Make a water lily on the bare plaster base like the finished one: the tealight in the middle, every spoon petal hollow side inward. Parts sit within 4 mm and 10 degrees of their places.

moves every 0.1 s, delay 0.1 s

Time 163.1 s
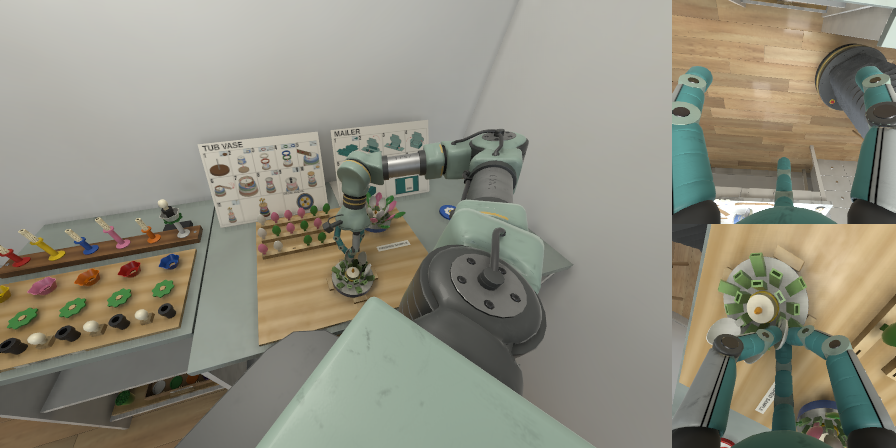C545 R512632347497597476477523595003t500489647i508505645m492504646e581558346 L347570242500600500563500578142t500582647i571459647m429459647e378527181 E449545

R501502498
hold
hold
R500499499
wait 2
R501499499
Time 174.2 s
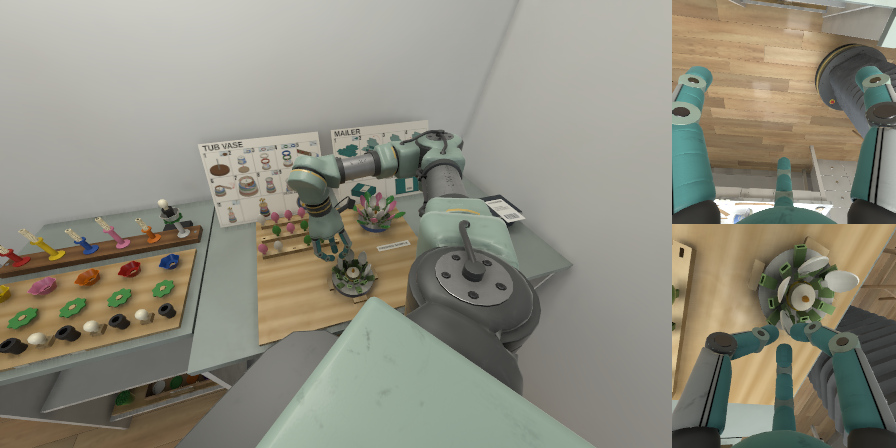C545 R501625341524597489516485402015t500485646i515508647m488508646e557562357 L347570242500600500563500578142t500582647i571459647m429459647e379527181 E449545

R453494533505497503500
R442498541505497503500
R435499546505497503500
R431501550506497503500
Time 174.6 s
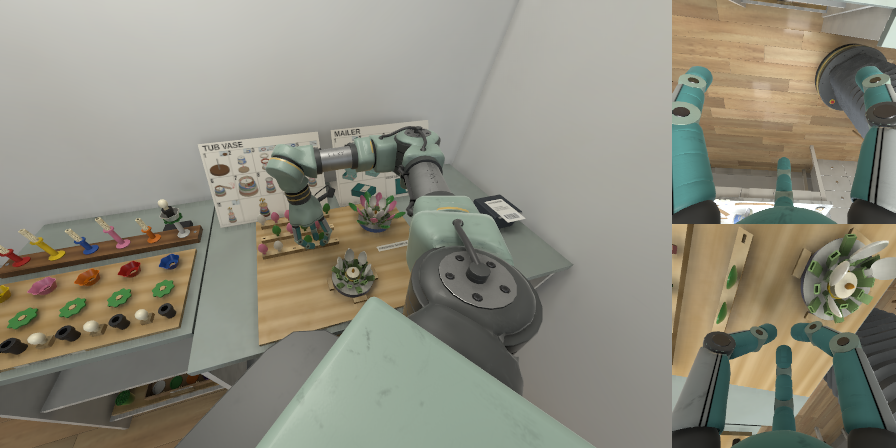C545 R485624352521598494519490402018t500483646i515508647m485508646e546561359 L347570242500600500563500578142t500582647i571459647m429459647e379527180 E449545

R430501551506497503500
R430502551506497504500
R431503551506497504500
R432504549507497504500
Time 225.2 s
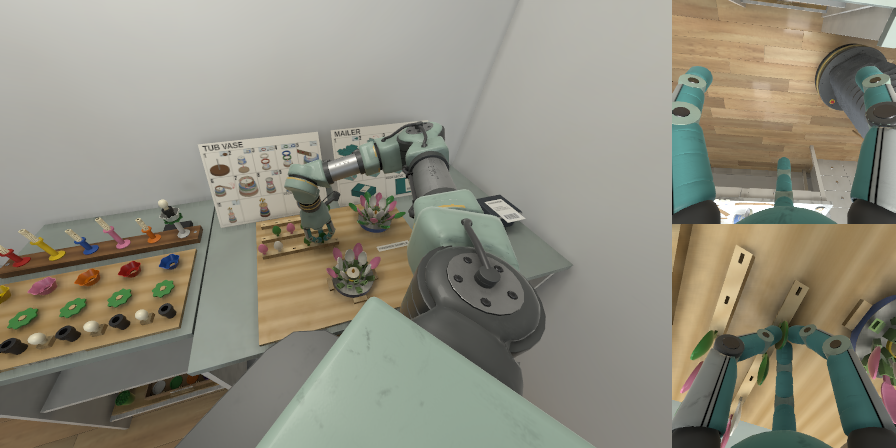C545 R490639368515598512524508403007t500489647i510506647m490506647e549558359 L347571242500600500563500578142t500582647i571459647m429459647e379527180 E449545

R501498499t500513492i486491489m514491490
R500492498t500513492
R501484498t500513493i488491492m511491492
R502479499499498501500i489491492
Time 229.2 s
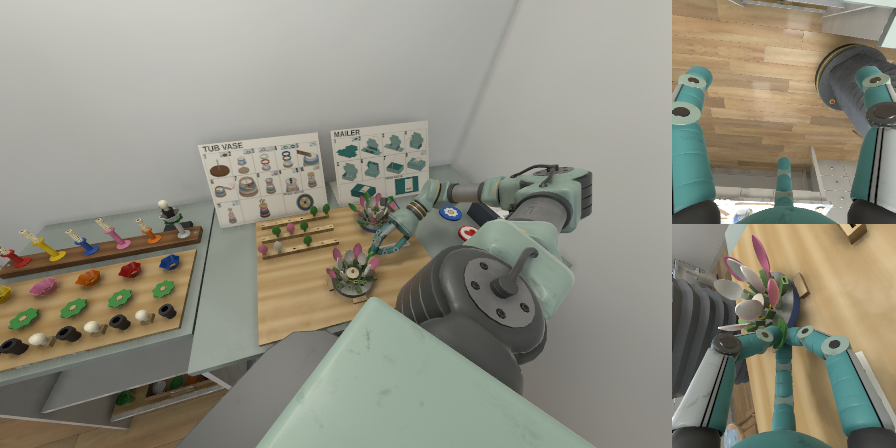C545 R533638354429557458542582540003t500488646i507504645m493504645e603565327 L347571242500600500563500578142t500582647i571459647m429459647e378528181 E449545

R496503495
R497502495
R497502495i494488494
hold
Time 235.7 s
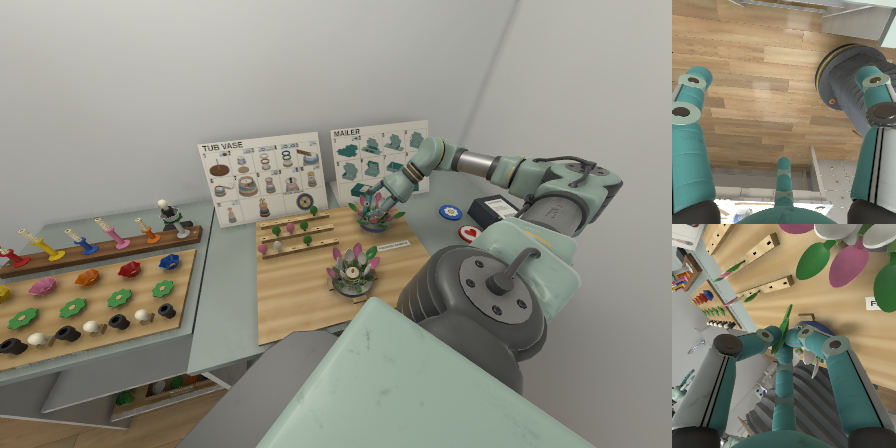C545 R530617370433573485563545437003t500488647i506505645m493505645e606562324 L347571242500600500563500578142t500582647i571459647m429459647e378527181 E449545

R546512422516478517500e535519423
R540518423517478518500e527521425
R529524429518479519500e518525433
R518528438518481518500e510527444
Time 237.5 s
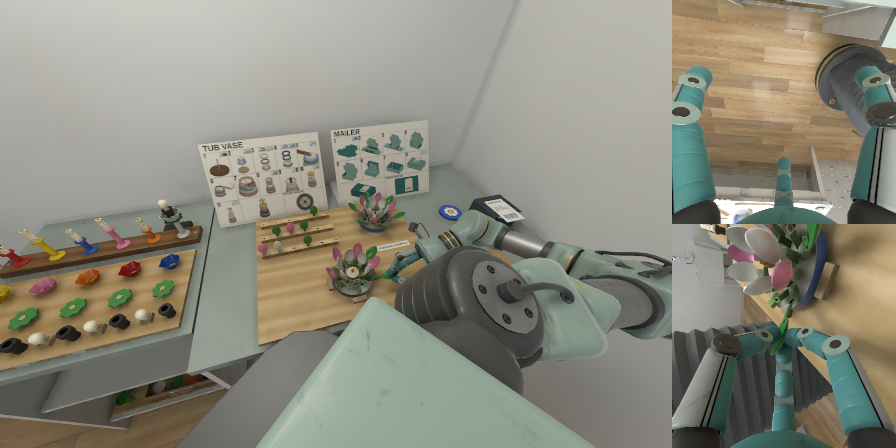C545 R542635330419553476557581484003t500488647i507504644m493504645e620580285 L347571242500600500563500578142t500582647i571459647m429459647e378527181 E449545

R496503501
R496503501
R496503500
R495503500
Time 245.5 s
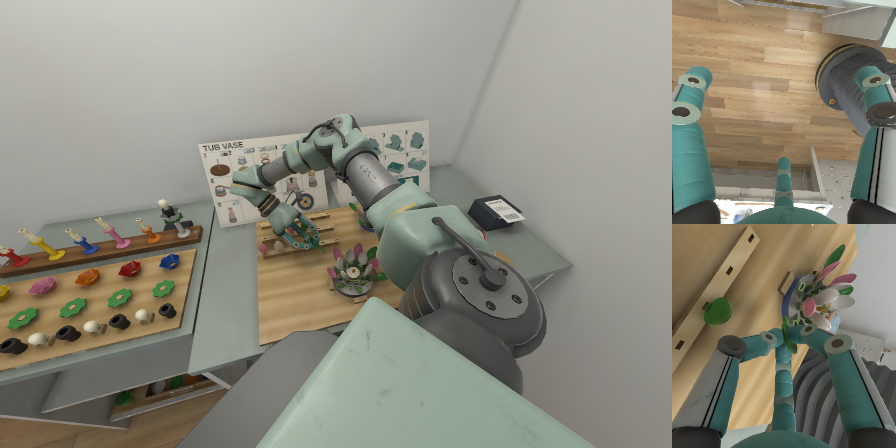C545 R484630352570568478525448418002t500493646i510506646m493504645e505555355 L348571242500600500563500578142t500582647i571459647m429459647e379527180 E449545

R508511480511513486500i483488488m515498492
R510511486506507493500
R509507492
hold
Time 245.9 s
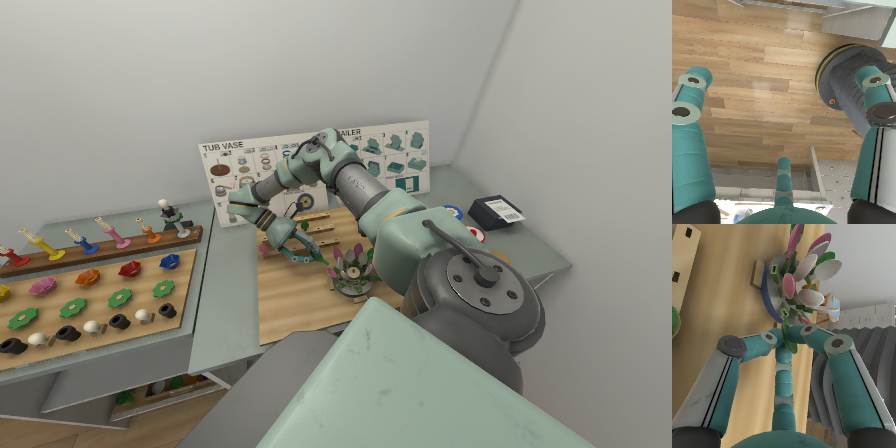C545 R486634344578557474499460408002t500493646i511506646m493504645e500561353 L348571242500600500563500578142t500582647i571459647m429459647e379527180 E449545

hold
Rt501510495m514498493
hold
hold
hold
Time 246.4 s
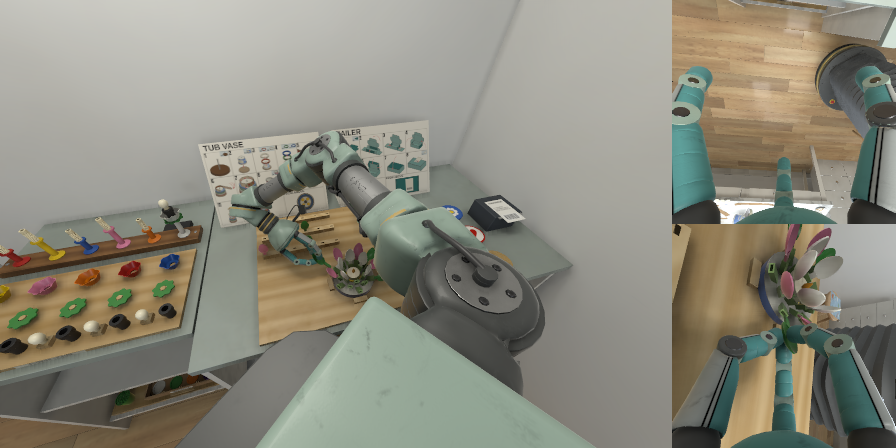C545 R487635344577557473498460408002t500493646i511506646m493504645e501562354 L348571242500600500563500578142t500582647i571459647m429459647e379527180 E449545

hold
R502499500
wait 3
R502500500500499501500
hold
R503501500501499501500t501509495i482488488m514499494
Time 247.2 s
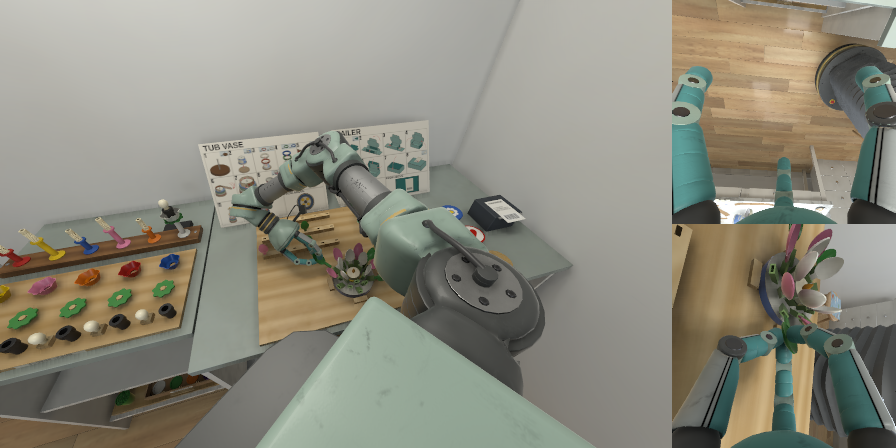C545 R488635344577558474498460408002t500493646i511506646m493504645e501562354 L348571242500600500563500578142t500582647i571459647m429459647e379527180 E449545

R504501499
R505502499
R506503498500500501500
R506503498
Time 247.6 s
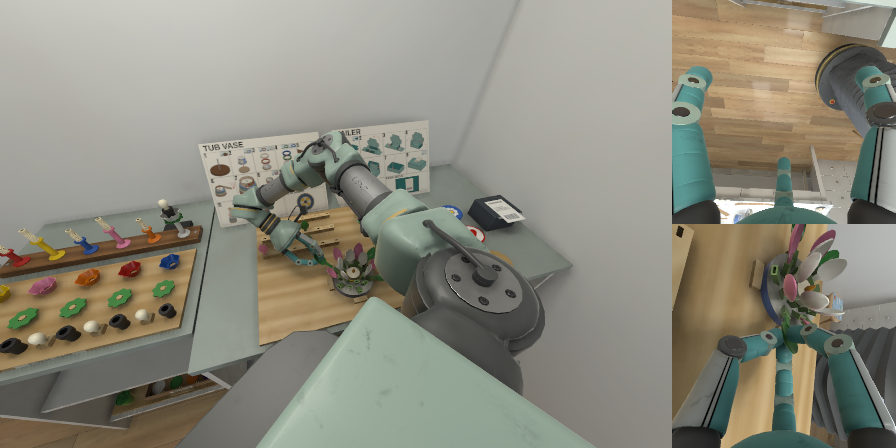C545 R488636344577558475499461408002t500493646i511506646m493504646e502562354 L348571242500600500563500578142t500582647i571459647m429459647e379527180 E449545

R507503498
R507503498t501509495i482488487m514499493
R501499499t501509495
Rt501509495
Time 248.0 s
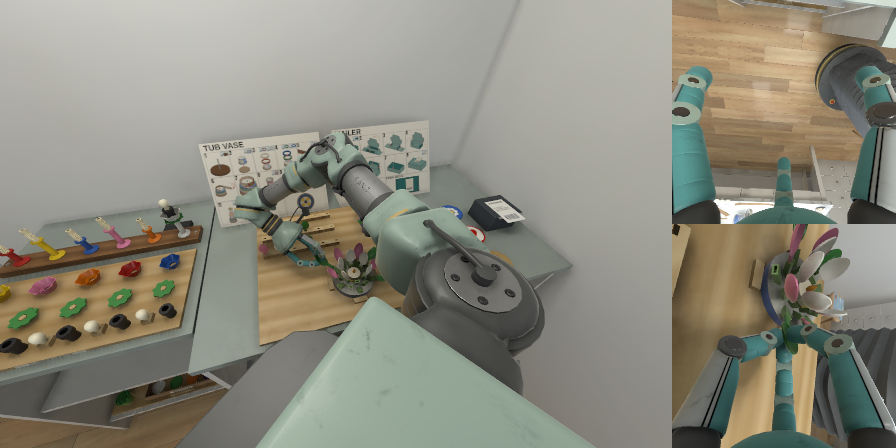C545 R490637344577559474499461408002t500493646i511506646m493504646e504563355 L348571242500600500563500578142t500582647i571459647m429459647e379527180 E449545

Rt501509495
Rt501509495m513499493
Rt501509495
Rt502509495
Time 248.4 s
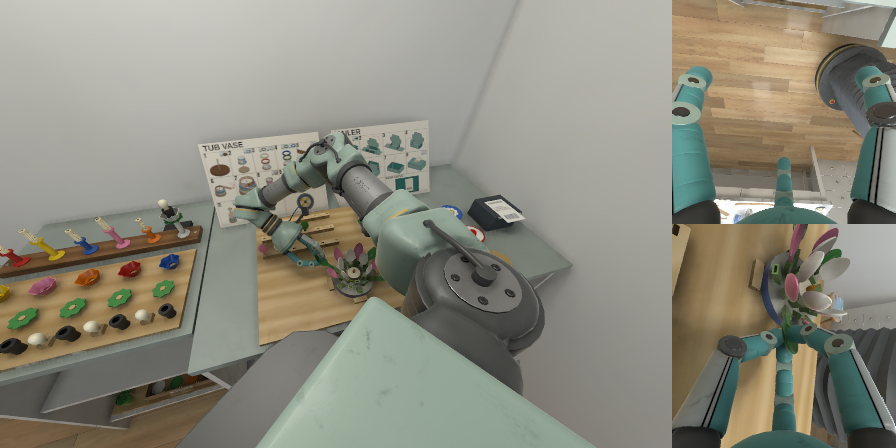C545 R489637344577559474499461408002t500493646i511506646m493504646e503563354 L348571242500600500563500578142t500582647i571459647m429459647e379527180 E449545

R500498500t502508495
R499496500t502508495i481489487
R497495501t502508495m513500494
R496494501t502509496
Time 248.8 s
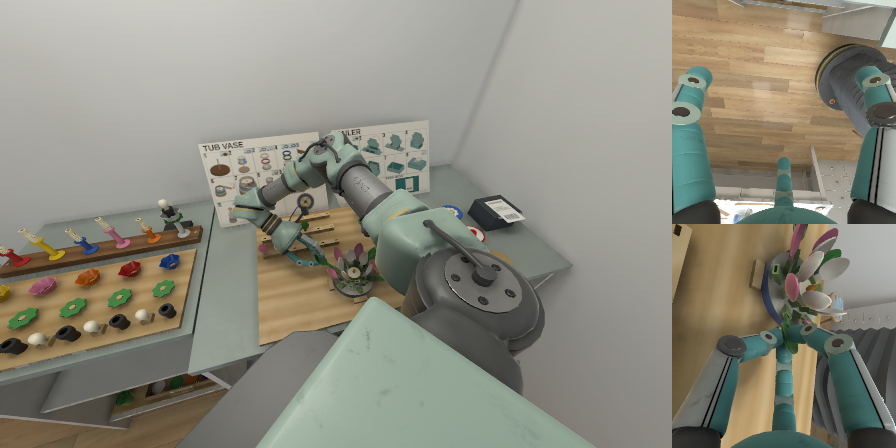C545 R489636344577559475500461408002t500493646i511506646m493504646e503563354 L348571242500600500563500578142t500582647i571459647m429459647e379527180 E449545

R496495500t502508496
Rt502508496
Rt502508495
Rt502508496
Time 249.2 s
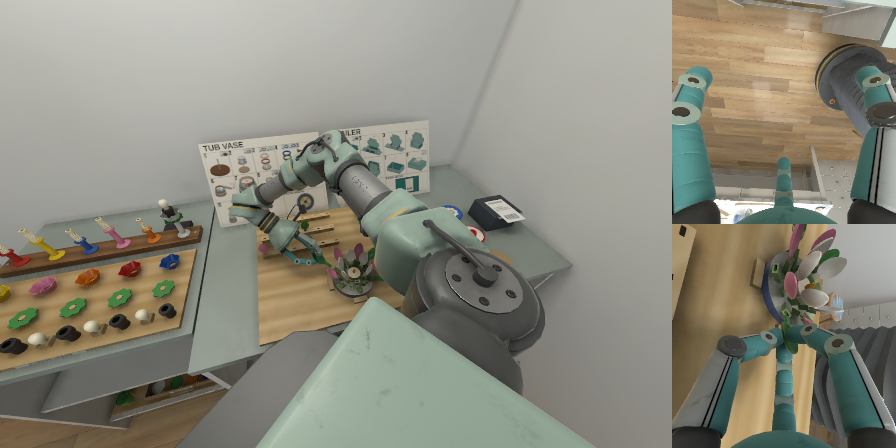C545 R487635344577559474499461408002t500493646i511506646m493504646e502562354 L348571242500600500563500578142t500582647i571459647m429459647e379527180 E449545

Rt502508496
Rt502508496
Rt502508496
R502499499501501501500t502508496
R504499499503503502500t502508496
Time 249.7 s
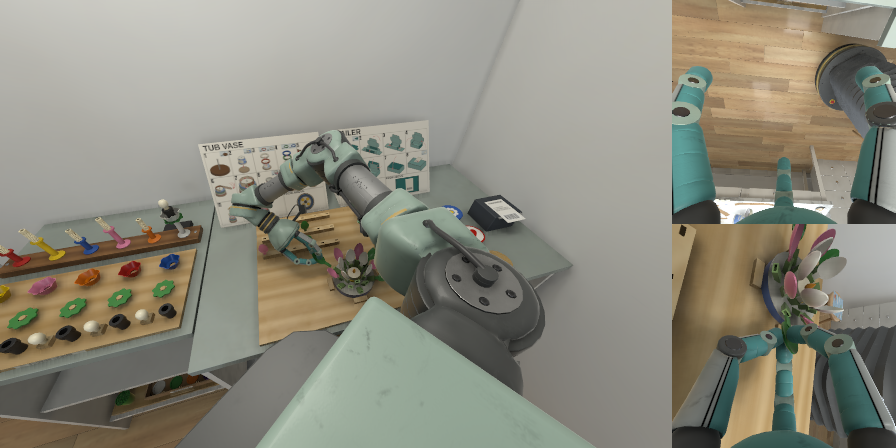C545 R487635344577559475499461408003t500493646i511506646m493504646e502562354 L348571242500600500563500578142t500582647i571459647m429459647e379527180 E449545

R506500499503504502500t502508495
R508502499t502508495
R508503498t502508496
R507504498t502508496
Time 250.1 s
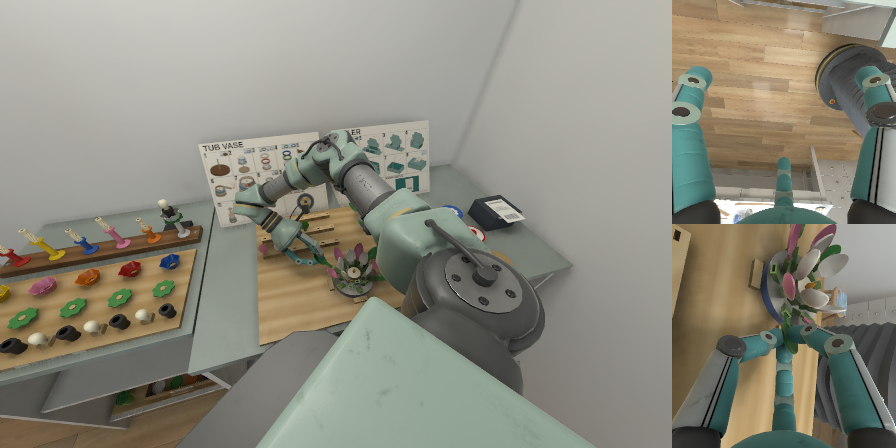C545 R489636344575561474497463407002t500493646i511506646m493504646e505562355 L348571242500600500563500578142t500582647i571459647m429459647e379527180 E449545

R506504498t502508496
R506503498t502508496
R507503497t502508496
R507503497t502508495
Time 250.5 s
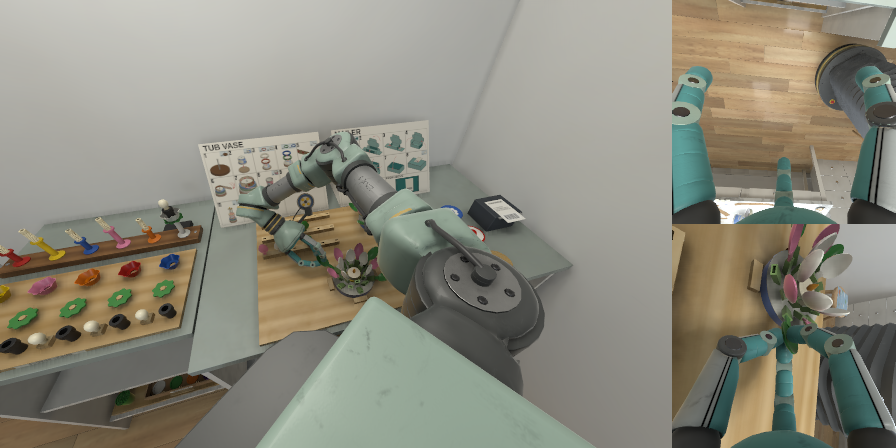C545 R490637344575561473497463407003t500493646i511506646m493504646e506563355 L348571242500600500563500578142t500582647i571459647m429459647e379527180 E449545

R507503498t502508495
R507503498t502508495
Rt502508496
R504501499t502508496
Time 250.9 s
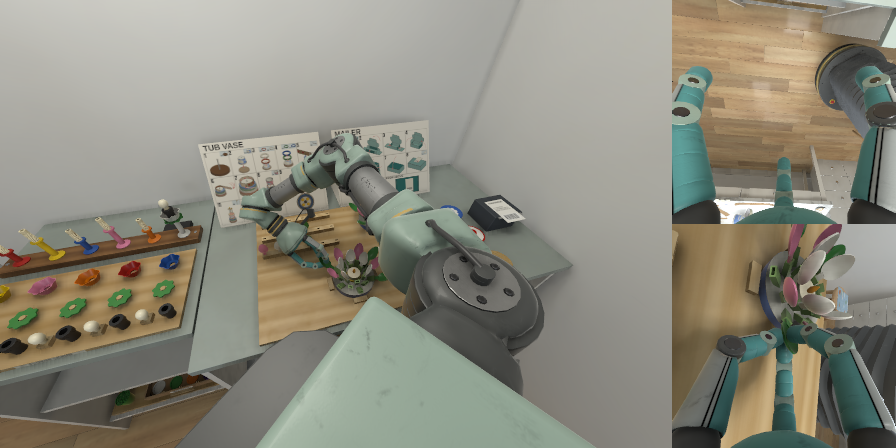C545 R492638343575561473497463407003t500493645i511506646m493504646e508564356 L348571242500600500563500578142t500582647i571459647m429459647e379527180 E449545

R502500499t502508496i480488486
Rt502508496
Rt502508496
Rt502508496
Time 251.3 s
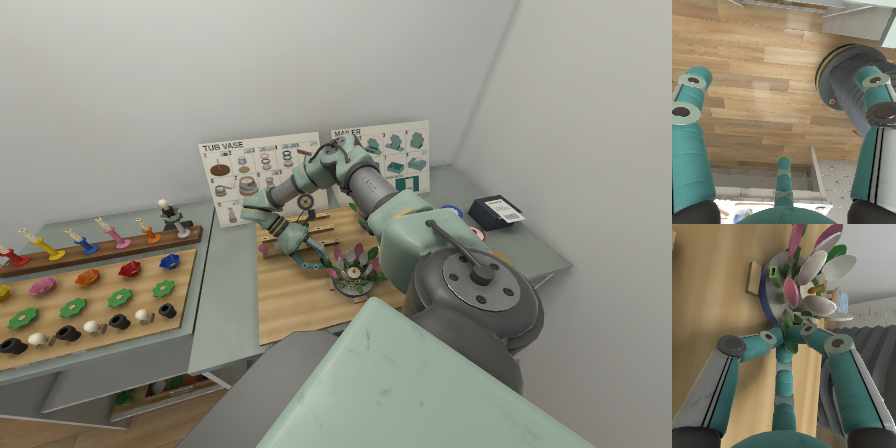C545 R493639343575561473497463407003t500492646i511506646m493504646e509564356 L348571242500600500563500578142t500582647i571459647m429459647e379527180 E449545

Rt501505497i487492491m508499496
Rt500501499i497498498m502500499
R501499499t500499500i501500500m499501500
R500498499t500498500i502501500m498502500
R499497500t500496500i502501500m497502500
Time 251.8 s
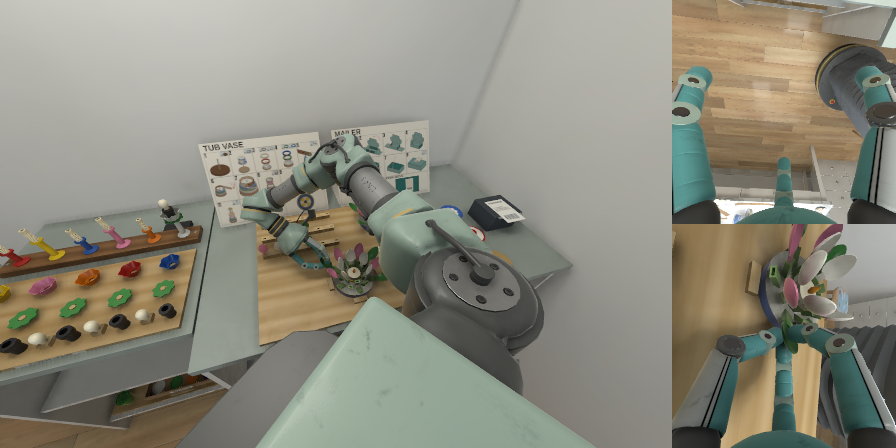C545 R493639343575561473497463407005t500492646i512506646m492504646e509564356 L348571242500600500563500578142t500582647i571459647m429459647e379527180 E449545

R495494501t500493500i504502500m495504500
R490490503500500501500t500493501i504503500m495503501
R484485504499499501500i502502500m495503501
R480483506498497503500
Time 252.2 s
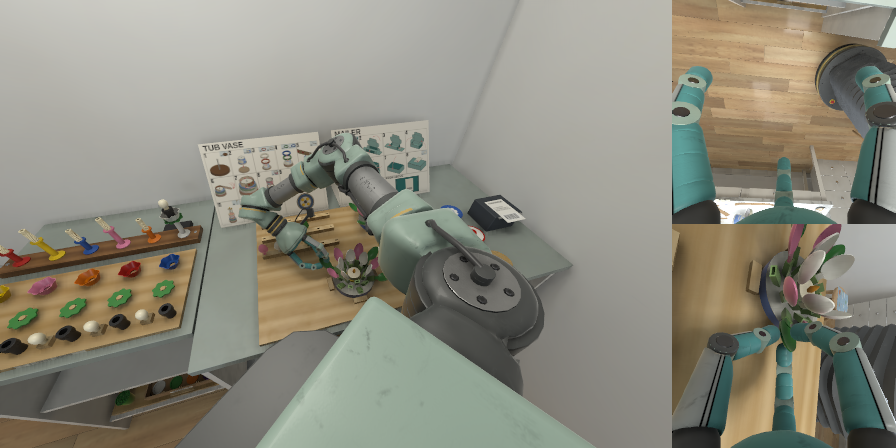C545 R491638343575561473497463407015t500485646i515508646m488507646e507564356 L348571242500600500563500578142t500582647i571459647m429459647e379527180 E449545

R480484508493491509500t500499500i499500500
R482487510487484516500
R483489513481475524500
R482490516477467528500
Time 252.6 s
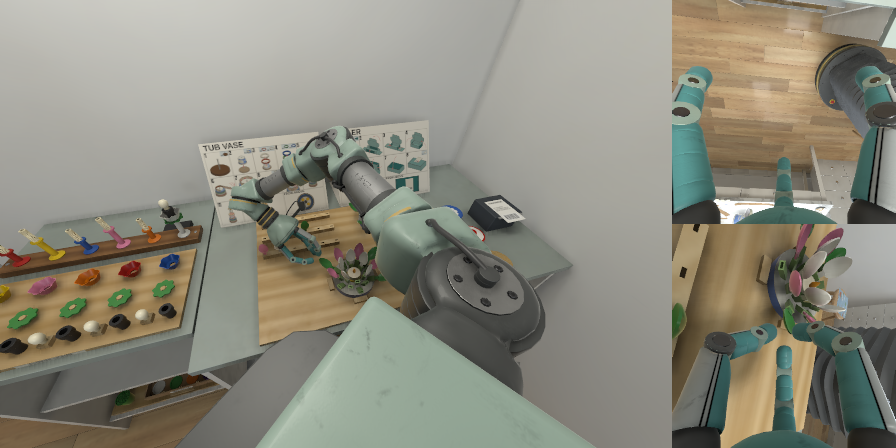C545 R485633346572565475507458410019t500483647i516509646m485509647e504559355 L348571242500600500563500578142t500582647i571459647m429459647e379527180 E449545

R478490520476460531500
R474491523477456532500
R470490527479452532500
R469491529481450531500
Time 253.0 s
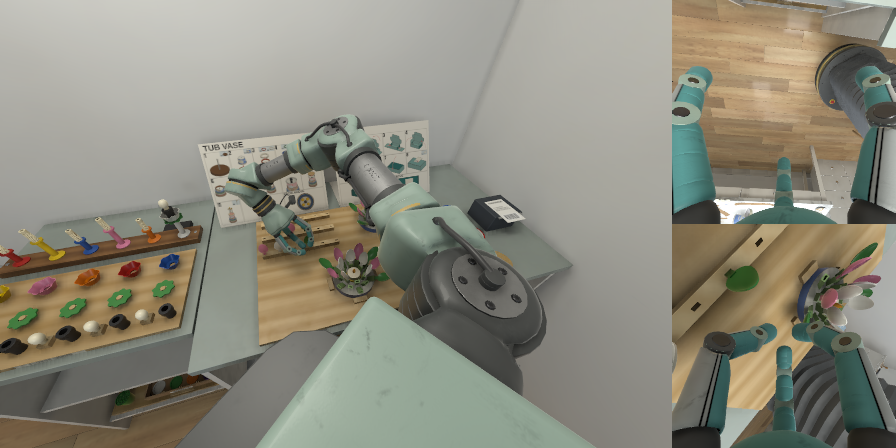C545 R477631352557580482554447435019t500483646i515509646m485509647e508554356 L348571242500600500563500578142t500582647i571459647m429459647e379527180 E449545

R467491531484447530500
R468492531487446529500
R469493530491445528500
R472494527495444526500
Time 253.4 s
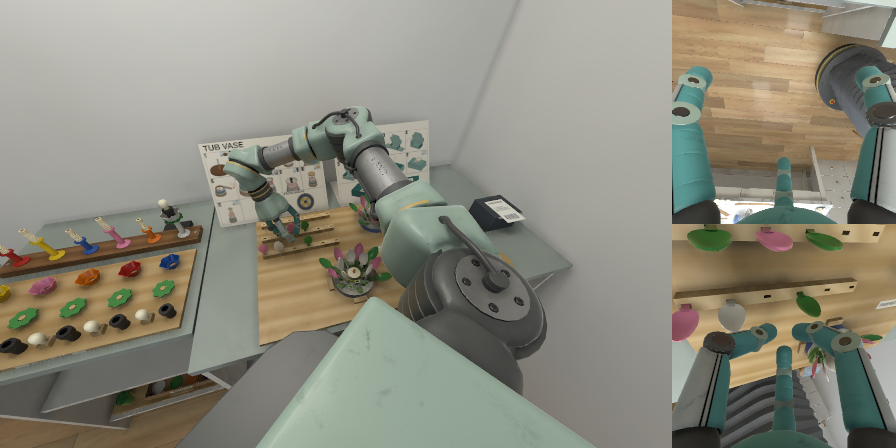C545 R466629362535593491593464488019t500483646i515509646m485509647e512551357 L348571242500600500563500578142t500582647i571459647m429459647e379527180 E449545

R476496523498446523500
R480497520501449520500
R484499516503457517500
R488501512503466513500
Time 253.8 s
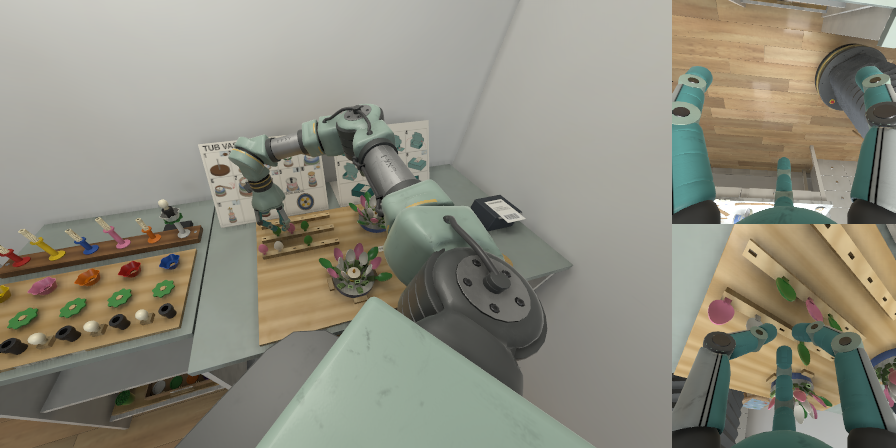C545 R456628370512599500588490546019t500483646i515509646m485509647e517550358 L348571242500600500563500578142t500582647i571459647m429459647e379527180 E449545

R492505509503478508500
R494507506502488505500
hold
R499503501
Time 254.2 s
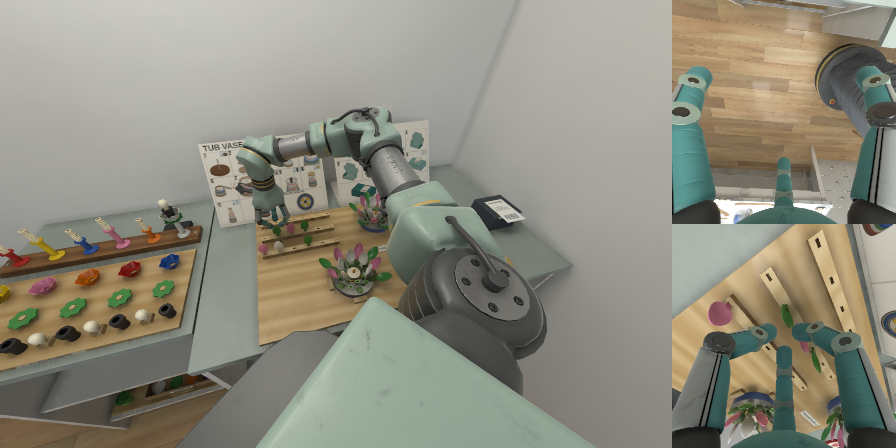C545 R452629374499600505571497571019t500483646i515509646m485509647e520552359 L347571242500600500563500578142t500582647i571459647m429459647e379527180 E449545

hold
hold
hold
R501506498501500500500
R500513498502500500500
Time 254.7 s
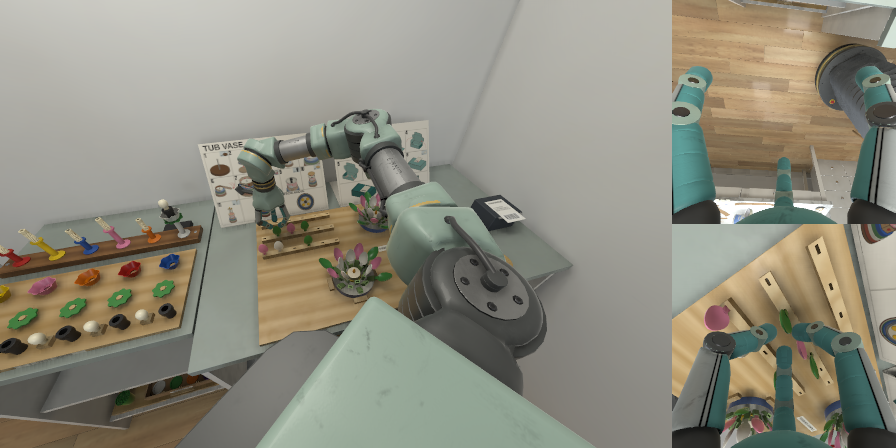C545 R452631375498600505570498571019t500483646i515509646m485509647e521552359 L348571242500600500563500578142t500582647i571459647m429459647e379527180 E449545

R500519498
R500519499502500500500t500504500i497498500m504498500
R501516500t500505500i496498500m504497500
R501511500t500505500i496498500m504497500
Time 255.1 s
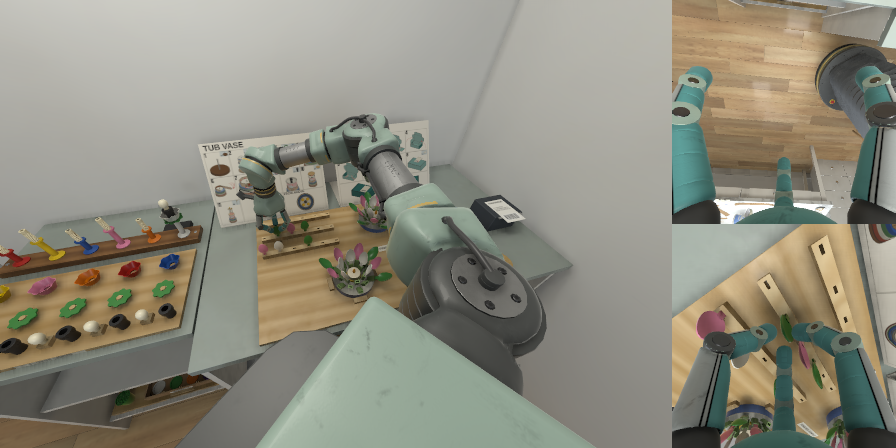C545 R452636375498600507570496571018t500483647i515509646m485509647e520555359 L348571242500600500563500578142t500582647i571459647m429459647e379527180 E449545

R501506500t500505500i496497500m505497500
Rt500505500i496497500m505497500
Rt500505500i496497500m505497500
Rt500502499i496498498m504498498
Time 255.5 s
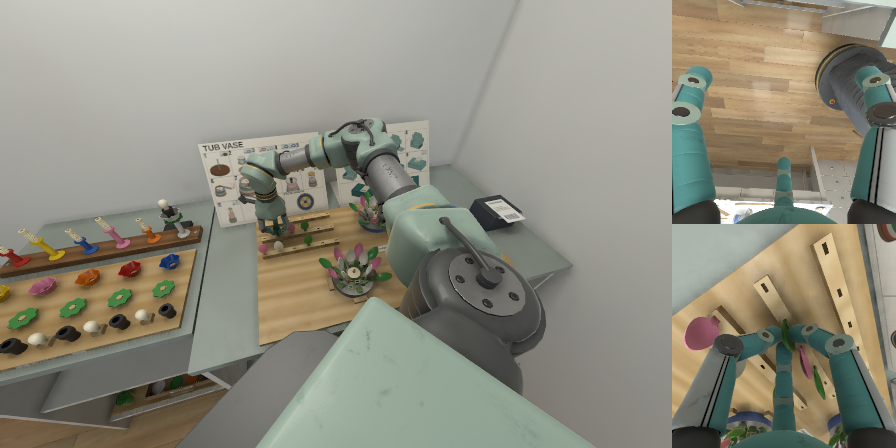C545 R452639375498600508570496571007t500489647i511507647m490506647e519557359 L348571242500600500563500578142t500582647i571459647m429459647e379527180 E449545

Rt500506496i490494494m509495494
R501498499t500511493i484490489m515492489
R501491499t500512493i483490489m515493490
R501482497500501501500m514495492
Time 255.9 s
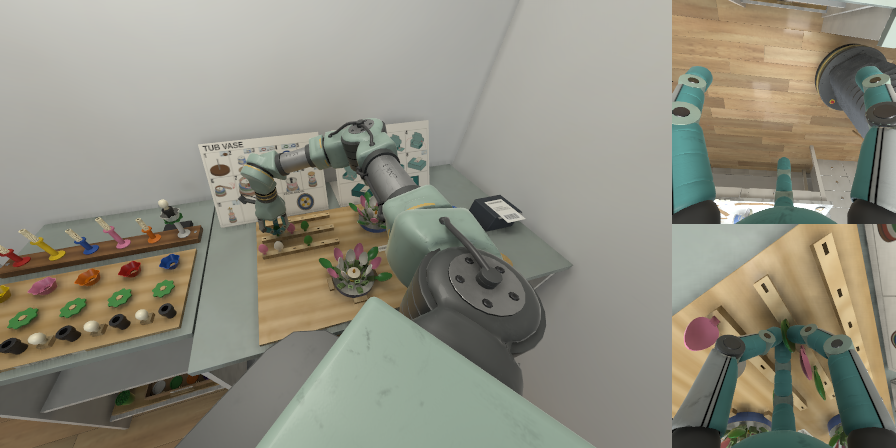C545 R452639375498600508570496571003t500491646i510506647m492503646e519557359 L348571242500600500563500578142t500582647i571459647m429459647e379527180 E449545

R503473495499504501500i484490489
R506469492497510500500m513496492
R510471489492523499500
R515477488488536498500
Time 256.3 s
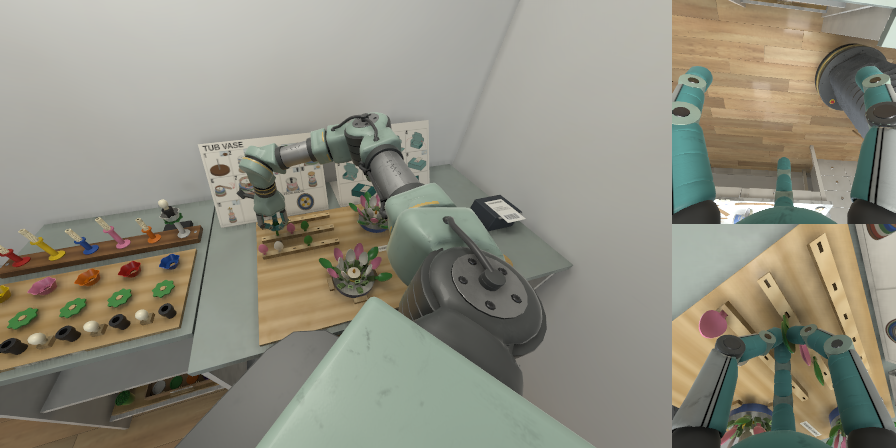C545 R452632374498600507572497569002t500492646i510506646m493502645e521553359 L348571242500600500563500578142t500582647i571459647m429459647e379527180 E449545

R519483487485548496500
R523486486483556493500m514497492
R528489486482560489500
R532491486482561486500i485489489
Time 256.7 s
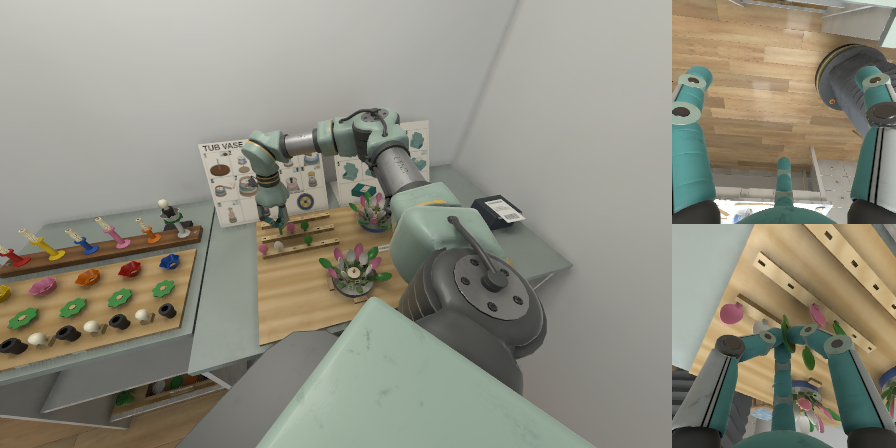C545 R458626370501600492595501530002t500492646i510506646m493503645e525552359 L348571242500600500563500578142t500582647i571459647m429459647e379527180 E449545

R536494487483561483500
R539496487484560480500
R542499489485559476500m514498493
R544502491485558472500
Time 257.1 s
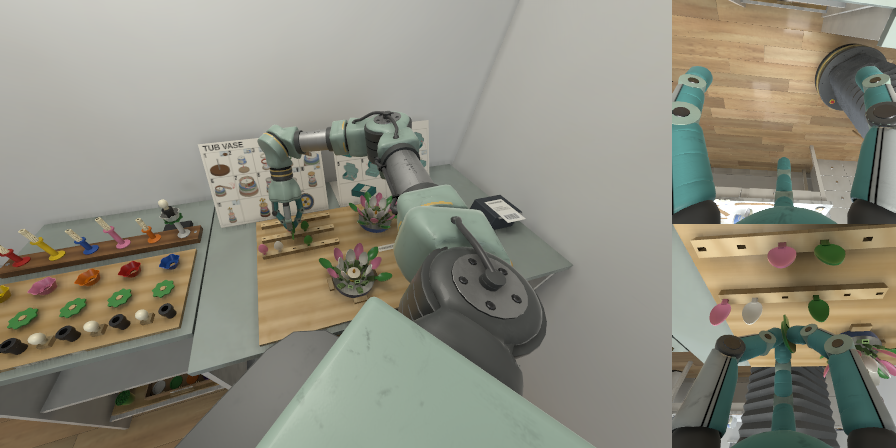C545 R468624365505596471592484464002t500492646i510506646m493503645e532554360 L348571242500600500563500578142t500582647i571459647m429459647e379527180 E449545

R545504494485557469500
R545506496486555466500
R545508498487553463500
R543509500488551461500
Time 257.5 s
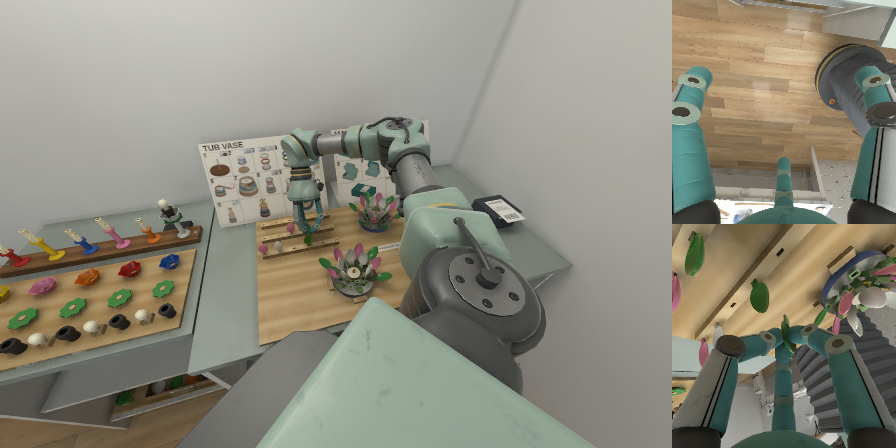C545 R482625363510586450544452424002t500492645i510506646m493503645e538557360 L347571242500600500563500578142t500582647i571459647m429459647e379527180 E449545

R541510502488549458500
R538511504489547456500
R534512505490542455500t501510494i484488489m514499493
R529511505491537456500
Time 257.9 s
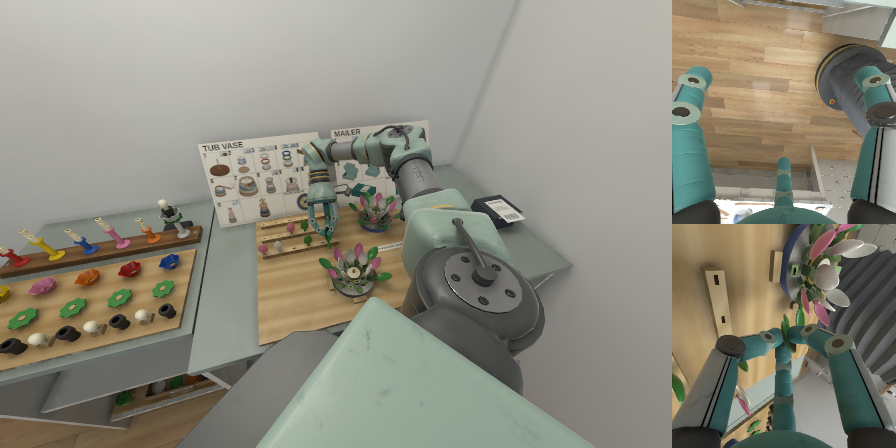C545 R496628363513573433474437427002t500492645i510506646m493503645e540561360 L347571242500600500563500578142t500582647i571459647m429459647e379527180 E449545

R525511505492530462500
R522511504495522470500
R517511499497513482500
R512510495499506491500
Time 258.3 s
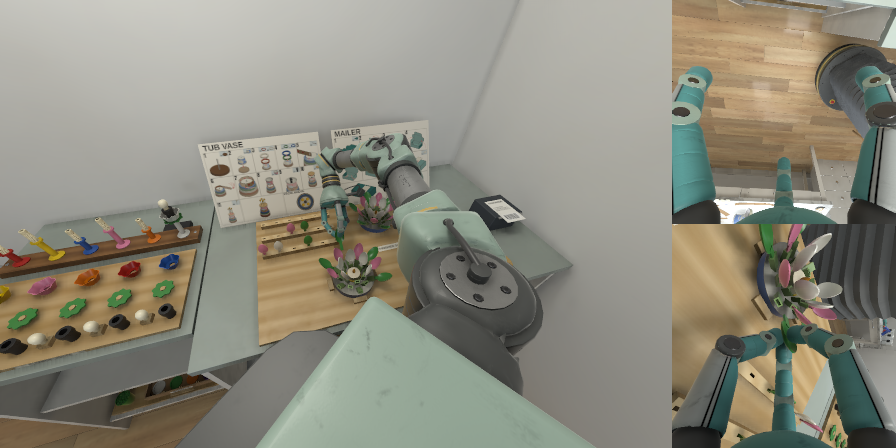C545 R505632365516560421425455451002t500492645i511506646m493504645e534566359 L347571242500600500563500578142t500582647i571459647m429459647e379527180 E449545

R508506493
R504502495t501509495m513499494
hold
hold
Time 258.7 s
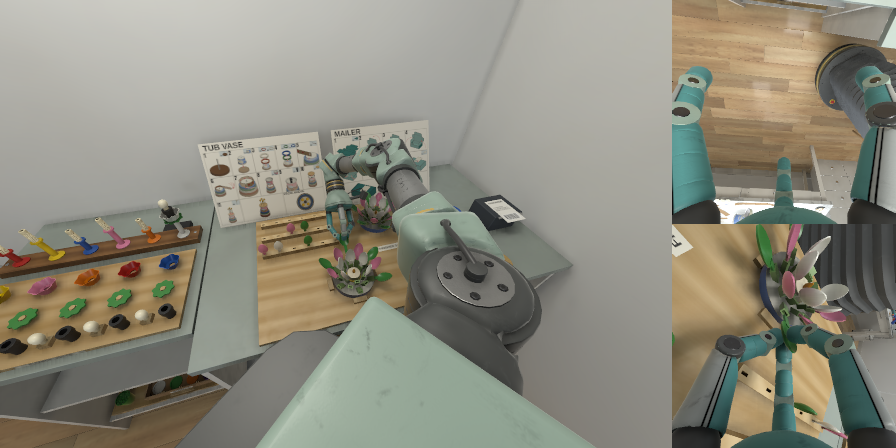C545 R508635364516558420419461456002t500492645i511506646m493504645e534568359 L347571242500600500563500578142t500582647i571459647m429459647e379527180 E449545

R500499498
hold
R501499497500500501500
R501500495500499502500t501509495i484487488m512500494
R501501494501499503500
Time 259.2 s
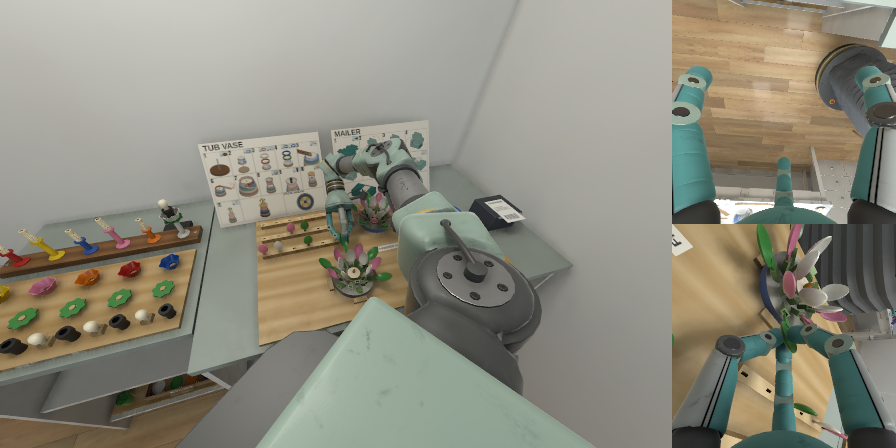C545 R508635364516558420420460456002t500492645i511506646m493504645e534568359 L347571242500600500563500578142t500582647i571459647m429459647e379527180 E449545

R502502493
R502502493
R502503493
R502503493
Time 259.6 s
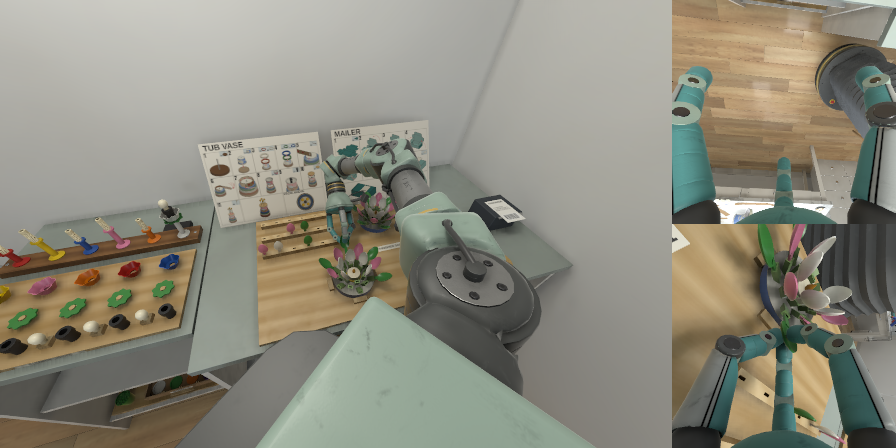C545 R508636362515559421421459454002t500492645i511506646m493504645e537568359 L347571242500600500563500578142t500582647i571459647m429459647e379527180 E449545

R502503493
R502503493t501509495i483487488m512500495
R502502492t501509495m511500495
R502503492t501509495
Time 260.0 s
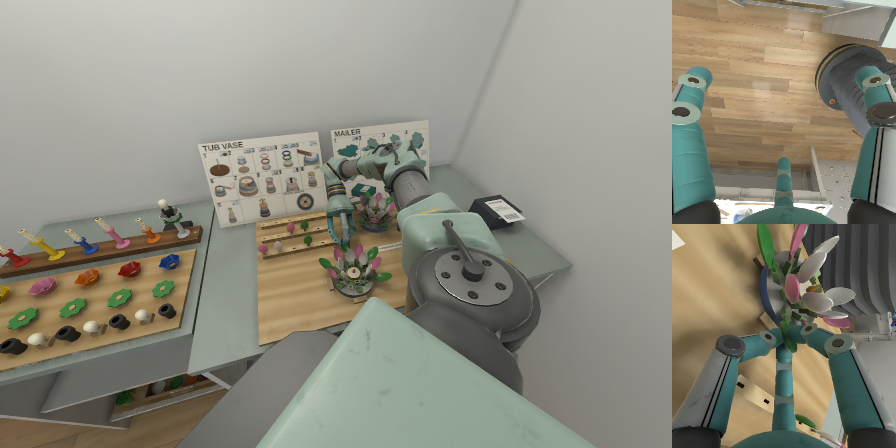C545 R509638361515559420421459455002t500492645i511506646m493504645e539569359 L347571242500600500563500578142t500582647i571459647m429459647e379527180 E449545

R502503493t501509495
R502502494t501509495i483487487
Rt501509495m511501495
Rt501509495
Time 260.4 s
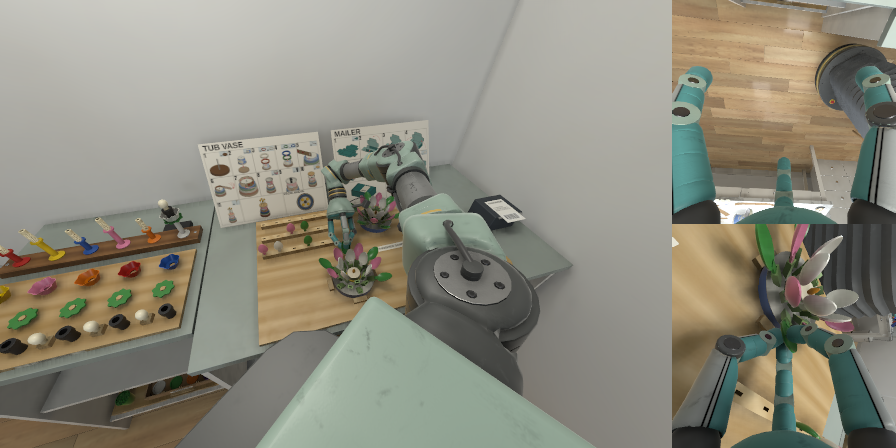C545 R509639359515559420421459455002t500492645i511506646m493504645e540569359 L347571242500600500563500578142t500582647i571459647m429459647e379527180 E449545

Rt502508495
Rt502508495
Rt502508495
Rt501507497i486490491m507499497
Rt500502499i495497497m503500499
Rt500499500i501500500m499501500
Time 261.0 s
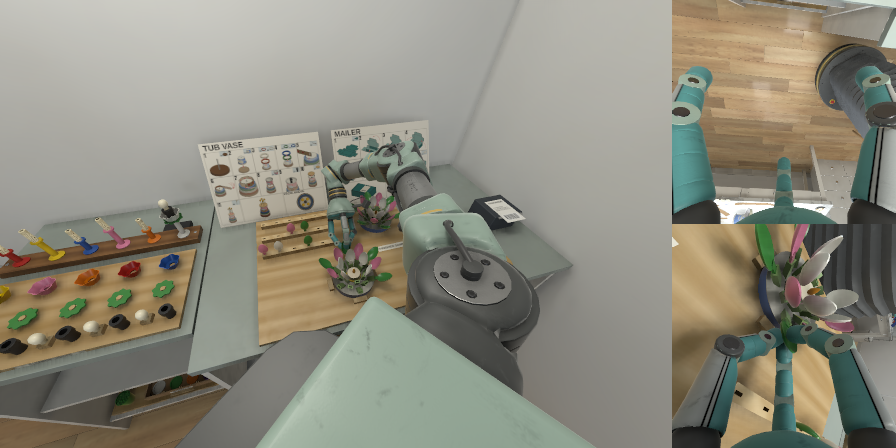C545 R509639359515559420421459455003t500492645i511506646m493504645e541569359 L347571242500600500563500578142t500582647i571459647m429459647e379527180 E449545

R500498499t500498500i502501500m498502500
Rt500497500i503501500m497502500
R499495503t500496500i503502500m496503500
R497491508t500494501i504502500m495504501
